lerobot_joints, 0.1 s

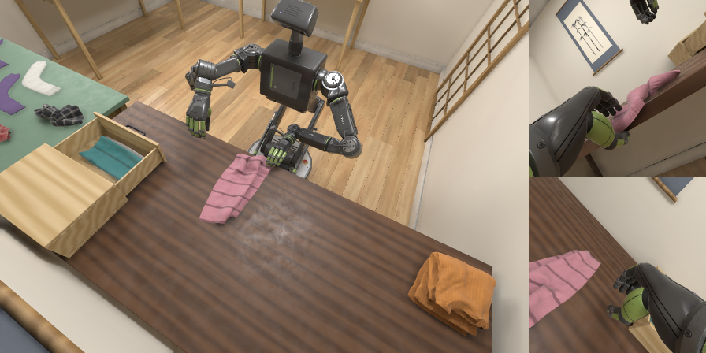R joints 83 28 -48 92 55 -90 31, 588 -109 205, 16 5 -99, 94 31 17, 34, tips 15 22 124, 21 71 125, 4 71 125, -12 72 122, -28 74 109. L joints 63 43 -110 133 -41 -98 102, 449 125 -1, 81 0 -58, -58 0 -81, 42, tips 15 -17 124, 21 -74 125, 3 -73 125, -13 -77 121, -27 -79 109. Torso joints 244. Base. Camera 1072 392 886, -51 -24 -83, -49 87 5
{"right_j1.pos": 82.9, "right_j2.pos": 27.7, "right_j3.pos": -47.9, "right_j4.pos": 91.5, "right_j5.pos": 54.9, "right_j6.pos": -89.8, "right_j7.pos": 30.6, "right_grip.pos": 35, "right_thumb_x.pos": 15.0, "right_thumb_y.pos": 22.3, "right_thumb_z.pos": 124.4, "right_index_x.pos": 21.1, "right_index_y.pos": 71.3, "right_index_z.pos": 125.3, "right_middle_x.pos": 3.9, "right_middle_y.pos": 71.3, "right_middle_z.pos": 125.3, "right_ring_x.pos": -12.3, "right_ring_y.pos": 72.2, "right_ring_z.pos": 121.7, "right_little_x.pos": -27.8, "right_little_y.pos": 73.7, "right_little_z.pos": 109.4, "left_j1.pos": 63.1, "left_j2.pos": 43.1, "left_j3.pos": -110.5, "left_j4.pos": 132.9, "left_j5.pos": -41.4, "left_j6.pos": -98.4, "left_j7.pos": 102.4, "left_grip.pos": 44, "left_thumb_x.pos": 15.1, "left_thumb_y.pos": -16.6, "left_thumb_z.pos": 124.3, "left_index_x.pos": 20.8, "left_index_y.pos": -74.4, "left_index_z.pos": 125.0, "left_middle_x.pos": 3.5, "left_middle_y.pos": -73.2, "left_middle_z.pos": 125.4, "left_ring_x.pos": -12.5, "left_ring_y.pos": -77.3, "left_ring_z.pos": 121.1, "left_little_x.pos": -27.3, "left_little_y.pos": -79.0, "left_little_z.pos": 108.8, "t1.pos": 243.8, "forward.pos": 0.0, "left.pos": 0.0, "turn_left.pos": 0.0}

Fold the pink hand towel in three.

{"right_j1.pos": 82.9, "right_j2.pos": 27.7, "right_j3.pos": -47.9, "right_j4.pos": 91.5, "right_j5.pos": 54.9, "right_j6.pos": -89.8, "right_j7.pos": 30.6, "right_grip.pos": 35, "right_thumb_x.pos": 14.8, "right_thumb_y.pos": 22.4, "right_thumb_z.pos": 124.4, "right_index_x.pos": 21.1, "right_index_y.pos": 71.6, "right_index_z.pos": 125.3, "right_middle_x.pos": 4.1, "right_middle_y.pos": 71.9, "right_middle_z.pos": 125.3, "right_ring_x.pos": -12.3, "right_ring_y.pos": 72.3, "right_ring_z.pos": 121.7, "right_little_x.pos": -28.4, "right_little_y.pos": 73.3, "right_little_z.pos": 110.0, "left_j1.pos": 63.7, "left_j2.pos": 44.0, "left_j3.pos": -109.9, "left_j4.pos": 134.1, "left_j5.pos": -40.7, "left_j6.pos": -98.2, "left_j7.pos": 101.8, "left_grip.pos": 46, "left_thumb_x.pos": 15.0, "left_thumb_y.pos": -16.6, "left_thumb_z.pos": 124.2, "left_index_x.pos": 20.8, "left_index_y.pos": -76.1, "left_index_z.pos": 125.0, "left_middle_x.pos": 3.5, "left_middle_y.pos": -76.9, "left_middle_z.pos": 125.4, "left_ring_x.pos": -12.5, "left_ring_y.pos": -77.4, "left_ring_z.pos": 121.0, "left_little_x.pos": -27.3, "left_little_y.pos": -79.0, "left_little_z.pos": 108.8, "t1.pos": 243.8, "forward.pos": -0.1, "left.pos": 0.0, "turn_left.pos": 0.0}
